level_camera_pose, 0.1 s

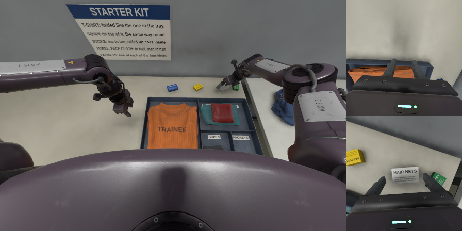R 370 641 569, -13 94 32, 93 0 37, 105. L -236 542 305, -1 100 8, 3 -8 100, 44. Base. Head 0 63. Camera 693, 0 89 45, 100 0 0
R592660392487594532593500537105 L441636326499600508503492600044 B500500500 E500500

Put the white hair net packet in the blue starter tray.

R592665394487594532593500537105
